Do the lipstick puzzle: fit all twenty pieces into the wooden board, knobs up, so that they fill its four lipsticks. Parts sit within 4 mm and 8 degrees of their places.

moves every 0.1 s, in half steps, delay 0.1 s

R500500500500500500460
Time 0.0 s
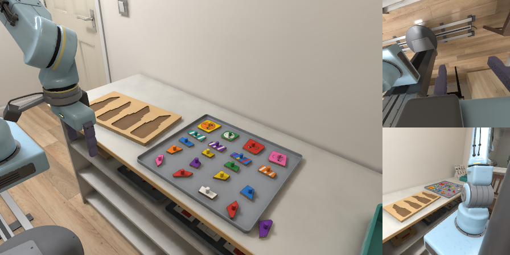C533 R441586364501600500575500433072e383496405

R508506507500500500460
R521514517500500500460
R540528534500500500466
R559540550500502500500
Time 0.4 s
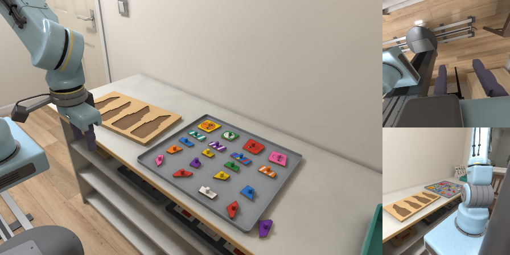C533 R444588367501600500574500433039e384496405

R572550562
R578558569
R583562573
R583564571500502500500
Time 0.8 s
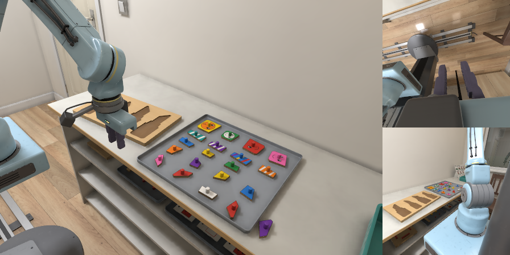C533 R460599380500600500574500433026e398502410

R580566568
R578568569
R578570569
R577574566e569572541
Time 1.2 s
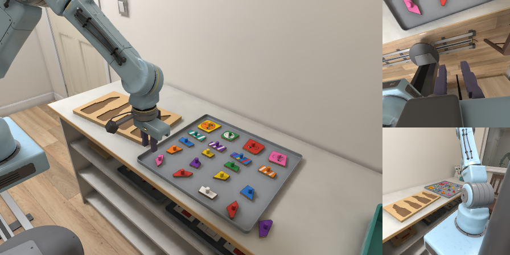C533 R478614396500600500573500432026e414514417

R574578563500502500500
R571582559
R561580551
R548576541
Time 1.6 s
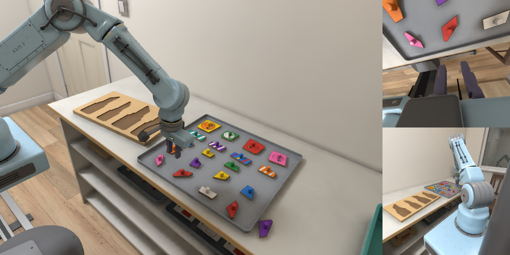C533 R494631409499600500573501431026e429531426

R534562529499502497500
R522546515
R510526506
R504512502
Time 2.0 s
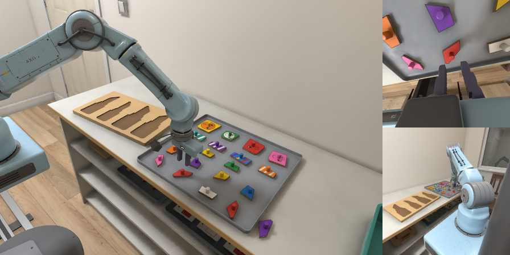C533 R500643415500600500572500431026e436544429

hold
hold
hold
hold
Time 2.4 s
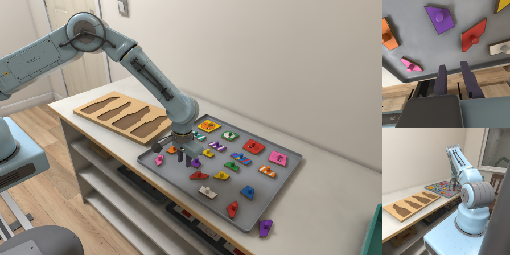C533 R501644415500600500572500431026e437545429

hold
hold
R517500496
R536500491
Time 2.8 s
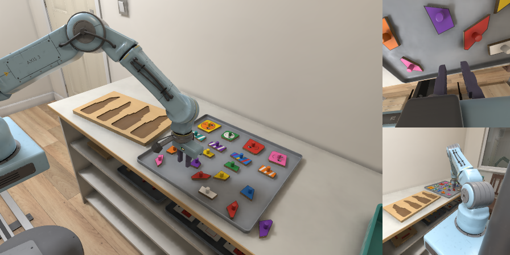C533 R501644415500600500572500431026e437545429

R555504486
R564506485
R552514489
R532518491
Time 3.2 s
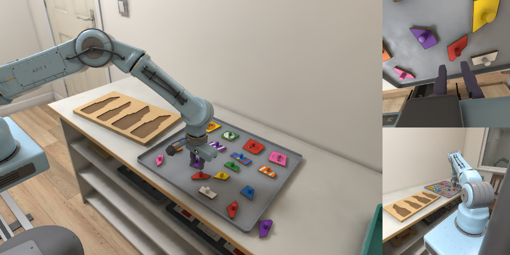C533 R513645412500600500572500431026e442554426

R514512497
R504506500
hold
hold
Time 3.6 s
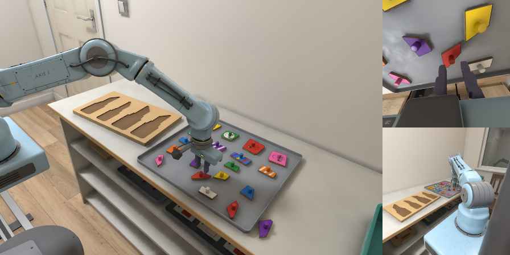C533 R516647411500600500572500431026e444560424

R501510498
R501522498
R501528498
R500526500500500500495
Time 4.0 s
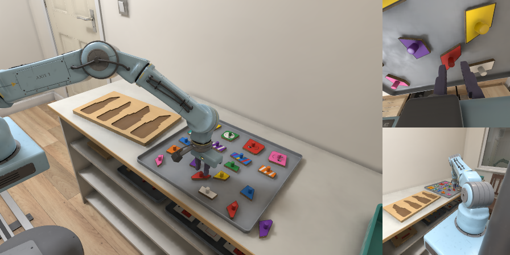C533 R516650411500600500572500431026e445561423

R501520498
R503514497
R503508497
hold
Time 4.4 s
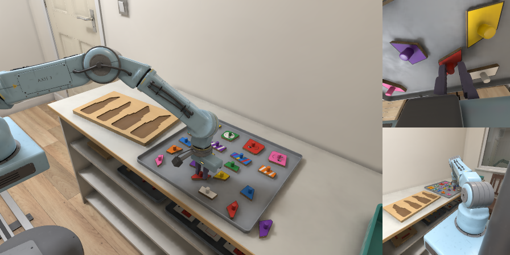C533 R517654411500600500572500431021e446564423

hold
R500498500500500500479
hold
R500500500
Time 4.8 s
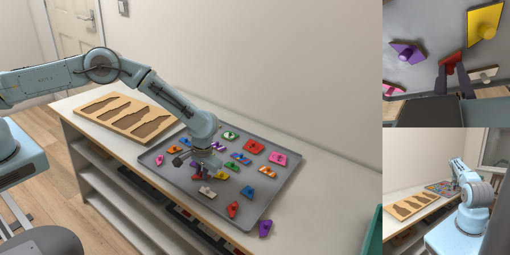C533 R517654411500600500572500431013e446565423

hold
hold
hold
hold
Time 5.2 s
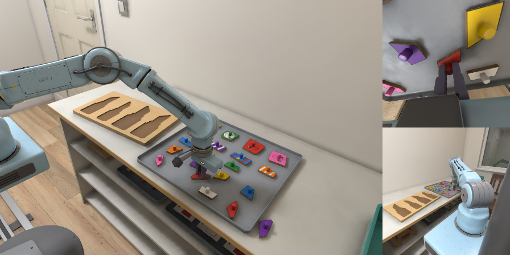C533 R517654411500600500572500431011e446565423

hold
R500478500
R499454502500504500500
R495440513500522500500
R487444531500542500500
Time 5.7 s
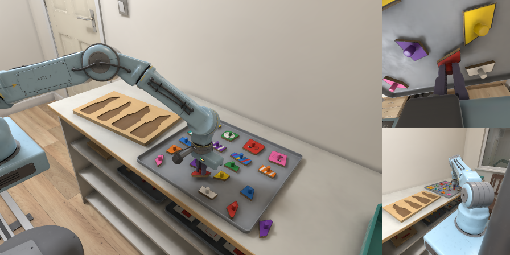C533 R517649411500600500571500430011e445562423

R476456559499562497500e473462567
R465472585499576497500e463468591
R460486598499582497500e460478598
R460496598500584496500
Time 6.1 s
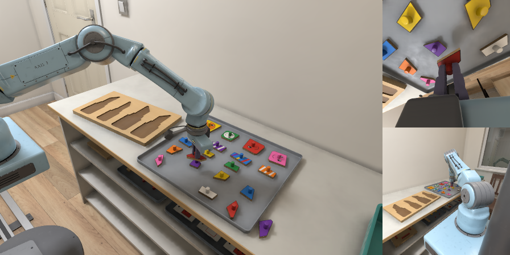C533 R512640423502600500535499406011e439553436

R459498600500584496500
R459500600500582496500
R458500602500584496500
R459500600502584494500
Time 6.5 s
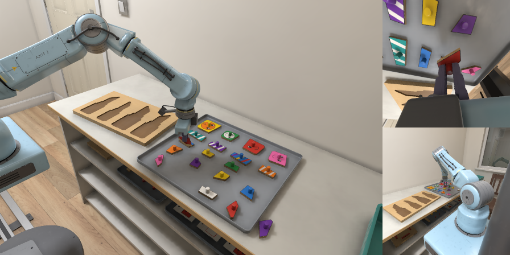C533 R503639444504600498473499404011e429552457

R460500598502582494500
R459500600502582494500e440532583
R459502600504584495500e437538580
R459502600505584493500
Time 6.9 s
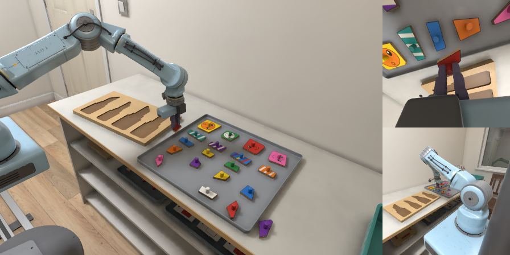C533 R494639466506600496421502438011e416556476

R460500598505582493500
R460500598505582493500
R464502589505582493500
R468504578506582492500
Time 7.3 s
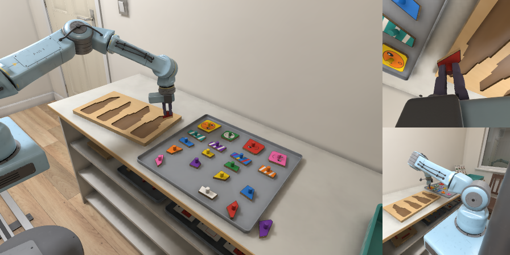C533 R485639488508600495400508497011e403565490

R476510559505570493500
R483516543504554495500
R492522520503530497500
R498522506
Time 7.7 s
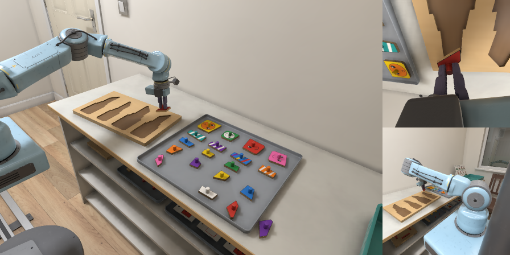C533 R479641502509599494412511547011e395573497

R501514498
hold
hold
hold
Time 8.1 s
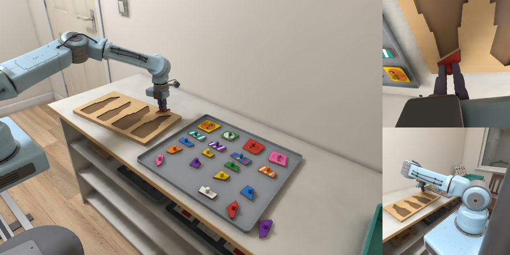C533 R479644503510599494415511551011e395575497

R500504500
R502508501
R503512499e501518503
R503512499e501518503
R502512501e502512501
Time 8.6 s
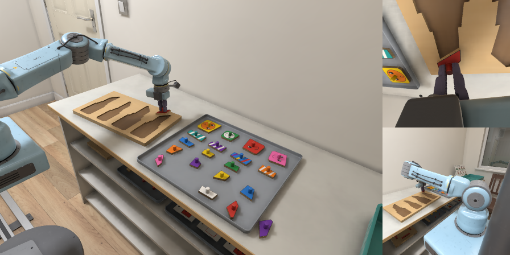C533 R479646502509599494415511551011e395577498

R502510501500502500500e503506499
R501512498
R501512498
R500512500
